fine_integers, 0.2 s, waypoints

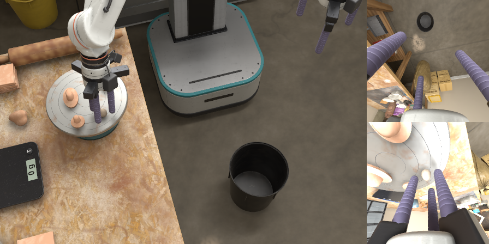R 656 -488 977, 32 -13 -94, -10 98 -17, 41. L 681 66 1157, 0 0 -100, 0 100 0, 116. Camera 1285 -423 2018, -46 11 -88, 26 96 -2
65594,-48824,97658,-1760,28147,-2236,4132,68119,6595,115729,-4,-31396,-34,11600

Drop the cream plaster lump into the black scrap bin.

65736,-48791,97166,-1763,28184,-2209,4132,68072,6654,115770,-4,-31409,-13,11600
